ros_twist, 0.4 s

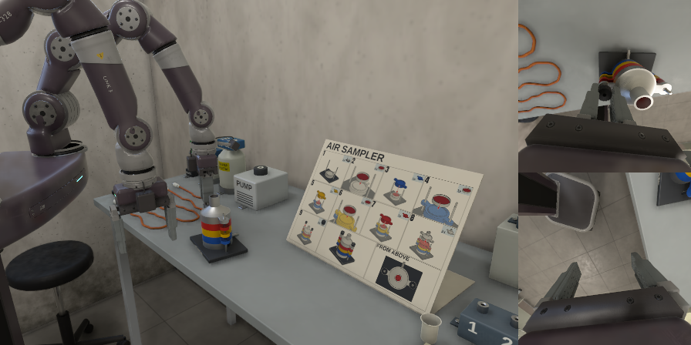R 332 -67 148, 0 0 -100, 89 46 0, 92. L 424 210 131, -2 0 -100, 30 -95 0, 24. Base. Camera 556 -794 523, 1 95 -31, 100 -2 -3

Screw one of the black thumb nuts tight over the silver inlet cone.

right_twist: {linear: {x: 0.000, y: 0.000, z: 0.000}, angular: {x: 0.00, y: 0.00, z: 0.00}}
right_gripper: {position: 0.092}
left_twist: {linear: {x: 0.000, y: 0.001, z: 0.000}, angular: {x: 0.02, y: 0.00, z: 1.25}}
left_gripper: {position: 0.034}
cmd_vel: {linear: {x: 0.000, y: 0.000}, angular: {z: 0.000}}
